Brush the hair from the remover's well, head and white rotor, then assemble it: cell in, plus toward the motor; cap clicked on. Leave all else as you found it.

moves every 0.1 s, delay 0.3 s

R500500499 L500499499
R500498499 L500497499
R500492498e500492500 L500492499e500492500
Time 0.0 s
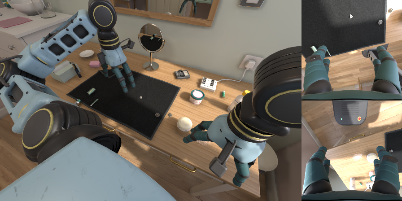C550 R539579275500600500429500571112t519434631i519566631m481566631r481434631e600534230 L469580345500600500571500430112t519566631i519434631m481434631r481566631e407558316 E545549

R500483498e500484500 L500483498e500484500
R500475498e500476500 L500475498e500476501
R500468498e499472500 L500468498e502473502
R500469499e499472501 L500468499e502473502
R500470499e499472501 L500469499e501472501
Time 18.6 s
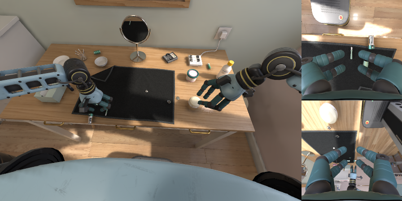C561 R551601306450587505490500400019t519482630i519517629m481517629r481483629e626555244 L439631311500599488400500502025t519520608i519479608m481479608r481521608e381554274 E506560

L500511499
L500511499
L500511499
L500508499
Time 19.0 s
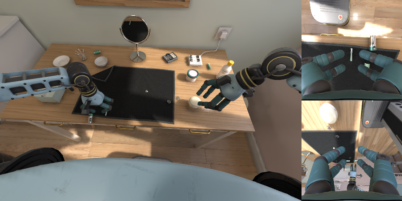C561 R551601306450587505490500400029t519477631i519522631m481522631r481478631e626555244 L439635311500599488400500502028t519522609i519478609m481478609r481522609e382555274 E506560

L500506500
L500504499
L500504499
L500503499
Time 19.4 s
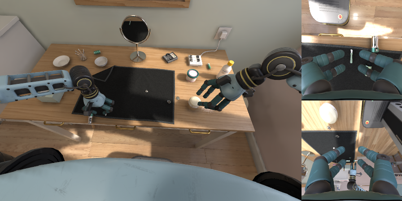C561 R551601306450587505490500400029t519477631i519523631m481523631r481478631e626555244 L440639311500599488400500502028t519522609i519478609m481478609r481522609e382557275 E506560

L500503499
L499503499
L499504499
hold
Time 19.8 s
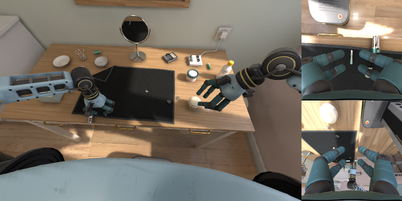C561 R551601306450587505490500400029t519477631i519523631m481523631r481478631e626555244 L440640311500599488400500502028t519522609i519478609m481478609r481522609e383557276 E506560

hold
hold
hold
L501509498t500495500i500505500m500505500r500495500
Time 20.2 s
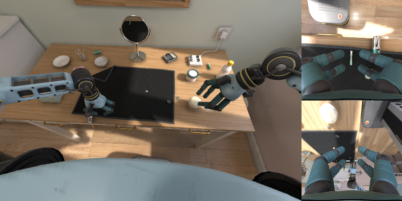C561 R550601306450587505490500400029t519477631i519523631m481523631r481478631e626555244 L439642311500599488400500502028t519522609i519478609m481478609r481522609e383558276 E506560

L501518498500501500500
L501525497t500495500i500505500m500505500r500495500
L500525497t500498499i500503499m500503499r500497499
L501520498t500495497i500507496m500507496r500493496
L500514498t500499500i500501500m500501500r500499500
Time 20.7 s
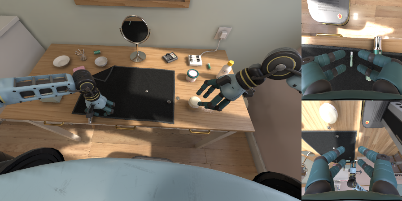C561 R550601306450587505490500400029t519477631i519523631m481523631r481478631e626555244 L440644311500599488400500502021t519519609i519481609m481481609r481519609e383558276 E506560

L500507499
hold
hold
hold
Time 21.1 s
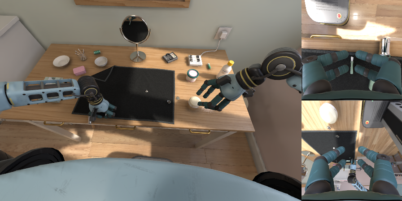C561 R550601306450587505490500400029t519477631i519523631m481523631r481478631e626555244 L440651311499599488400500503012t519514608i519486607m481486607r481514607e385561278 E506560

hold
L500501499
L500503499
L500505499
L500505500
L500505500
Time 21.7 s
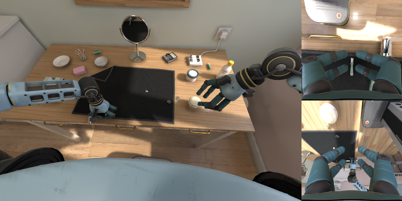C561 R551601306450587505490500400029t519477631i519523631m481523631r481478631e626555244 L440653310500599488400500503015t519516609i519484609m481484609r481516609e385562278 E506560

L500505500
L499506499
L499506499
L500506499
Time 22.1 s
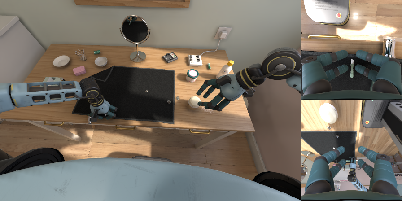C561 R550601306450587505490500400029t519477631i519523631m481523631r481478631e626555244 L440655311500599488400500503015t519516609i519484609m481484609r481516609e386562279 E506560

L500505499e503500504
L500499499m500499501
Lr500501502
Lr500502502
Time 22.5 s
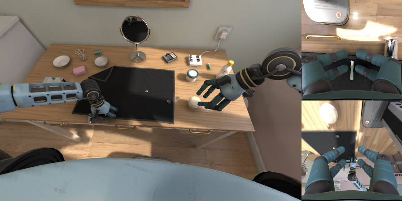C561 R550601306450587505490500400029t519477631i519523631m481523631r481478631e626555244 L440656311500599488400500503015t519516609i519484609m481485608r481515608e386563279 E506560

Lm500499502r500502502
Lr500502502
Lm500499502r500502502
hold
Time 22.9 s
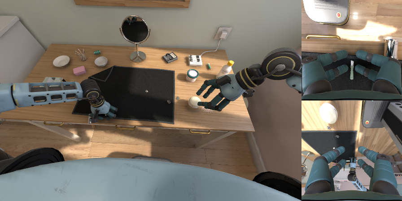C561 R551601306450587505490500400029t519477631i519523631m481523631r481478631e626555244 L440656311500599488400500503015t519516609i519484609m481484609r481516609e386562279 E506560

Lm500498501
L500501499
Lr500502502
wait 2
Lt500495500i500505500m500505500r500496500
Lr500495500
Lt500495500m500505500r500495500
Lt500495500i500505500m500505500r500495500
Lt500495500i500505500m500505500r500495500
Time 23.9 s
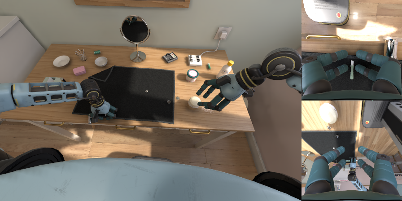C561 R550601306450587505490500400029t519477631i519523631m481523631r481478631e626555244 L440656311500599488400500503010t519513609i519486609m481486609r481514609e386562280 E506560

Lt500495500m500505500r500495500
Lt500495500i500505500m500499500r500501500
L499501499t500495500i500505500
Lt500495500i500505500
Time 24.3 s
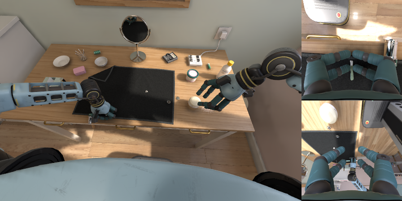C561 R550601306450587505490500400029t519477631i519523631m481523631r481478631e626555244 L440656311500599488400500503000t519508609i519491609m481490609r481510609e386562280 E506560

Lt500495499i500506499
Li500507498
Lt500496496i500505495m500503499r500497499
Lt500495495i500507494m500505498r500495498
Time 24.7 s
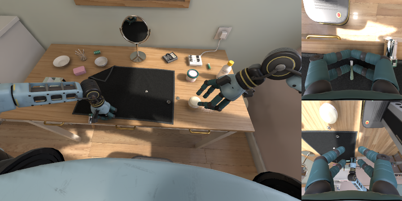C561 R550601306450587505490500400029t519477631i519523631m481523631r481478631e626555244 L440656311500599488400500503000t519504611i519493611m481490609r481510609e386562280 E506560

hold
hold
Li500508494r500497498
Lt500495496m500503498
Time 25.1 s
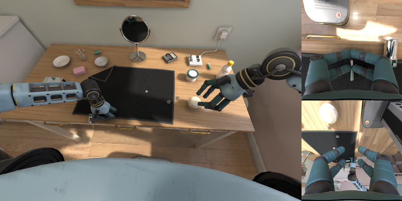C561 R550601306450587505490500400029t519477631i519523631m481523631r481478631e626555244 L440656311500599488400500503000t519504611i519493611m481491608r481509608e386562279 E506560

hold
hold
hold
hold
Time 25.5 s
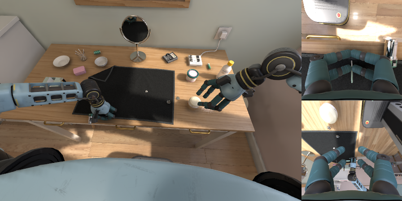C561 R551601306450587505490500400029t519477631i519523631m481523631r481478631e626555244 L440656311500599488400500503000t519504611i519493611m481492608r481508608e386562279 E506560

hold
hold
hold
hold
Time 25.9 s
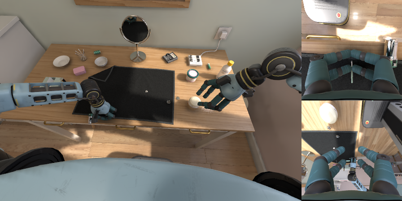C561 R551601306450587505490500400029t519477631i519523631m481523631r481478631e626555244 L440656311500599488400500503000t519504611i519493611m481492608r481508608e386562279 E506560

hold
hold
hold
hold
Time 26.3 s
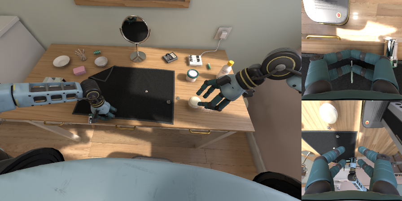C561 R550601306450587505490500400029t519477631i519523631m481523631r481478631e626555244 L440656311500599488400500503000t519504611i519493611m481492608r481508608e386562279 E506560

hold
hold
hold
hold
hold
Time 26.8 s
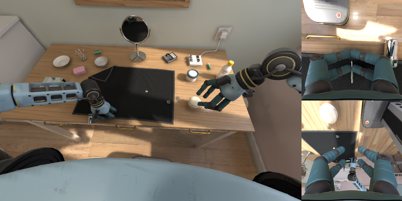C561 R550601306450587505490500400029t519477631i519523631m481523631r481478631e626555244 L440656311500599488400500503000t519504611i519493611m481492608r481508608e386562279 E506560

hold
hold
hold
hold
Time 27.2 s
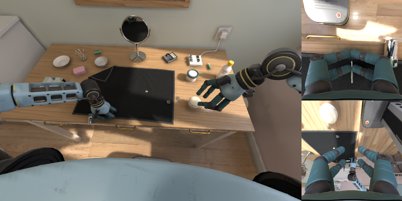C561 R550601306450587505490500400029t519477631i519523631m481523631r481478631e626555244 L440656311500599488400500503000t519504611i519493611m481492608r481508608e386562279 E506560

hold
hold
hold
L500497499
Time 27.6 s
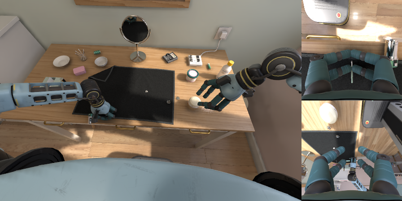C561 R550601306450587505490500400029t519477631i519523631m481523631r481478631e626555244 L440656311500599488400500503000t519504611i519493611m481492608r481508608e386562279 E506560

L500494499
L500491499
L500490499
L500490499
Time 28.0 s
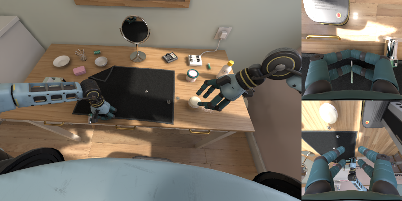C561 R550601306450587505490500400029t519477631i519523631m481523631r481478631e626555244 L440655311500599488400500503000t519504611i519493611m481492608r481508608e386562279 E506560

L500490499
hold
L500496499t500497497i500504496m500501500r500499500
hold
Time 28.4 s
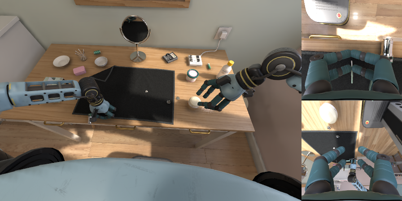C561 R550601306450587505490500400029t519477631i519523631m481523631r481478631e626555244 L440652311500599488400500503000t519504611i519493611m481492608r481508608e385561279 E506560

Lt500498497
Li500504497
Lt500498498i500503497m500501499r500499499
L500493500t500498498
L500482500
L504470500501504498500t500499498
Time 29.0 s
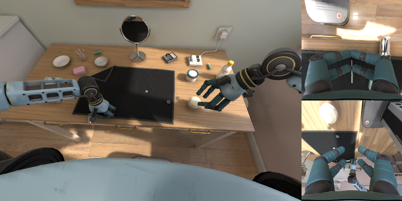C561 R550601306450587505490500400029t519477631i519523631m481523631r481478631e626555244 L440651310500599488400500503000t519504610i519493610m481492608r481508608e385561278 E506560

L511463501502510494500
L522465502504519489500i500502498
L532474504506528484500
L539483505507534480500t500499499
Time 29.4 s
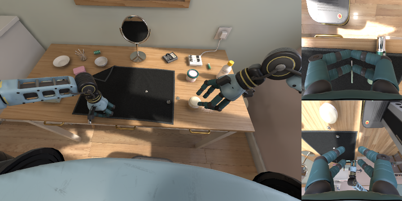C561 R550601306450587505490500400029t519477631i519523631m481523631r481478631e626555244 L441643311501599489400502507000t519505609i519492609m481492608r481508608e383558276 E506560

L542489506508537478500
L543490507508538477500
L543491507509538477500
R494501501503497501500 L544491507511537477500e509504513
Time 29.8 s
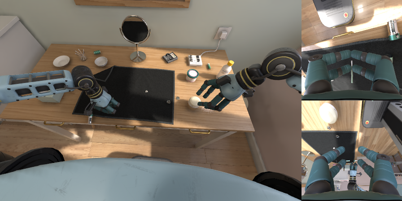C561 R551601306450587505490500400029t519477631i519523631m481523631r481478631e626555244 L451636312516598492409517537000t519505609i519492609m481492608r481508608e383557276 E506560

R484503504507492502500 L544491507516535478500e508504511
R470507510513484503500 L544491507520534478500t500499499e507506509
R455511515519475505500 L543492507523532478500e508509508
R443515519524469507500 L544492506523532478500i500501498e509511509
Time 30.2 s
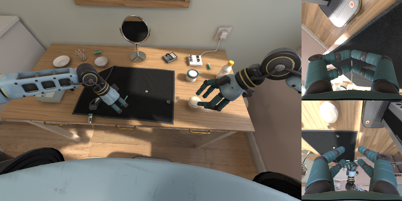C561 R549602307449586506494503400029t519477631i519523631m481523631r481477631e626556245 L469633315540591491445531577000t519505609i519492609m481492608r481508608e386559280 E506560

R437516521527467508500 L543492507524532478500e511513510
R436516522529466508500 L540492506522529479500e513514511
R436516522529466508500 L533494505518524482500
R441514520526469507500 L523496504513516488500i500502499
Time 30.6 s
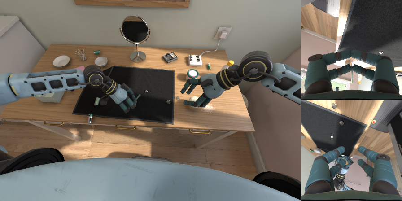C561 R534605312443582508520523405029t519477631i519523631m481523631r481477631e623560254 L482630318556582495480520596000t519505609i519492609m481492608r481508608e388561282 E506560

R451512517522474506500 L513498501507509493500
R466508511516482505500
R482504505
R493502501 L500499499
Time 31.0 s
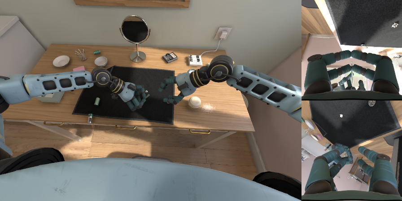C561 R514610320433574508549552430029t519477631i519523631m481523631r481477631e613569267 L493628319569572493509501600000t519505609i519492608m481492608r481508608e391565285 E506560

hold
hold
hold
R500499499
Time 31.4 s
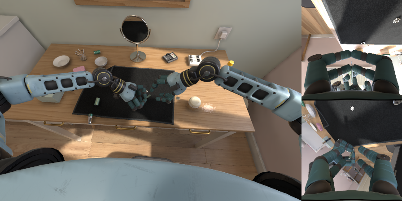C561 R507612322429571507555560442029t519477631i519523631m481523631r481477631e607573272 L494628319570571493510500599000t519505609i519492608m481492608r481508608e392566286 E506560

R500499499
R500499499498503499500t500504500i500495500m500495500r500505500
R500499498494508497500
R499498496487517495500t500504500i500495500m500495500r500505500
R498498495481525492500t500504500i500495500m500495500r500504500
R497497494476531491500t500501500i500499500m500499500r500501500
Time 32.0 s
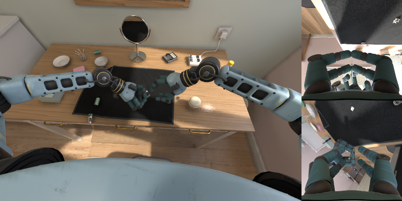C561 R507612322430571507554560441028t519478631i519522631m481522631r481478631e607573272 L493628319570571493510500599000t519505609i519492608m481492608r481508608e392566286 E506560

R497498494474534490500t500507498i500488496m500488496r500512496
R497498494473535489500t500502500i500499500m500499500r500502500
R497498495472536489500t500506498i500490496m500490496r500510496
R497498495472536489500t500498501i500503501m500503501r500497501
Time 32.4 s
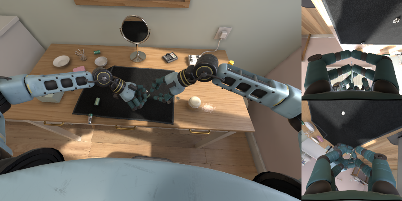C561 R507612321437577509541543419017t519483631i519516631m481516631r481483631e606571275 L493628319570571493510500599000t519505609i519492608m481492608r481508608e392566286 E506560

R497499496473535490500t500499502i500504502m500504502r500496502
R497501496478529491500t500498501
R495505497
R494508497494508497500e491498507
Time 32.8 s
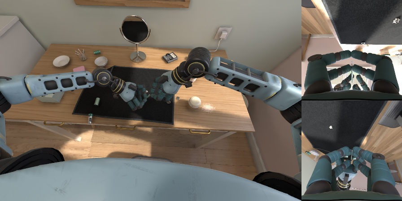C561 R506611319453588505501506400008t519486630i519511629m481511629r481489629e599569282 L493628319570571493510500599000t519505609i519492608m481492608r481508608e392566286 E506560

R494510498e494501504
R494509498
R495508499
R497505499
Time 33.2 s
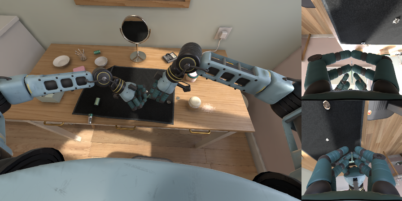C561 R505613318459591500481492402013t519485631i519515631m481515631r481485631e596568284 L493628319570571493510500599000t519505609i519492608m481492608r481508608e392566286 E506560

hold
R500501499
hold
hold
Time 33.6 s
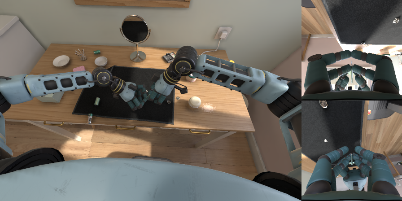C561 R503616318459591500480491402013t519485631i519515631m481515631r481485631e594569285 L493627319570571493510500599000t519505609i519492608m481492608r481508608e392566286 E506560

hold
Rt500504501i500494500m500494500r500506500
hold
Rt500504501i500494500m500494500r500506500
Rt500506500i500494500m500494500r500506500
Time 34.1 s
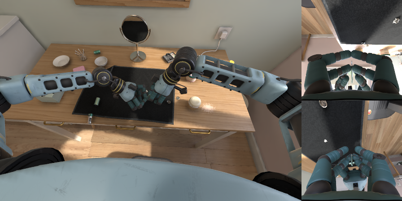C561 R503616318459591500481491402012t519486631i519514631m481514631r481486631e594569285 L493627319570571493510500599000t519505609i519492608m481492608r481508608e392566286 E506560

Rt500506500i500494500m500494500r500506500
Rt500502499i500497499m500497499r500503499
Rt500503497i500495496m500493496r500507496
Rt500502498i500496497m500495497r500505497
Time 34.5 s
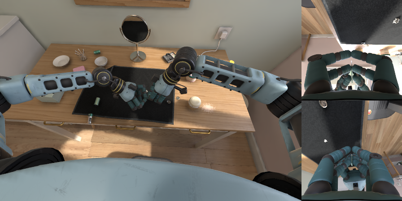C561 R503616318459591500481491402000t519492632i519507631m481508632r481492632e594569285 L493628319570571493510500599000t519505609i519492608m481492608r481508608e392566286 E506560

Rm500495497r500505497
hold
hold
hold
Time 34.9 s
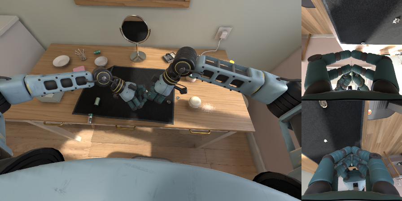C561 R503616318459591500481491402000t519493631i519506630m481508631r481492631e594569285 L493627319570571493510500599000t519505609i519492608m481492608r481508608e392566286 E506560

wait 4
Lt500501500i500500499m500499500r500501500
Lt500510501i500492501m500494501r500506501
Lt500518501i500484501m500488501r500512501
Lt500519500i500483501m500487501r500513501
Lt500511499i500489500
Lr500505500
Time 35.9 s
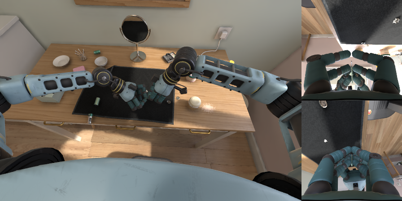C561 R503616318459591500481491402000t519493631i519506630m481508631r481492631e594569285 L493627319570571493510500599006t519511609i519488609m481489608r481512609e392566286 E506560

Li500499500
Lt500500501m500499500
Li500501500
Lt500499500
hold
